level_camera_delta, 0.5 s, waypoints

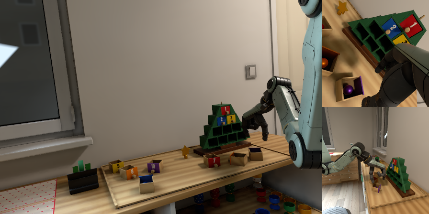R 411 279 1012, 13 98 13, -55 -4 84, 45, tips 19 12 149, 20 100 150, 8 52 90, -13 49 80. Base. Camera 391, -1 10 99, 100 10 0

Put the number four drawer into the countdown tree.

R492514491510438488501t500500500i500500500m500500500r500500499 B500500500
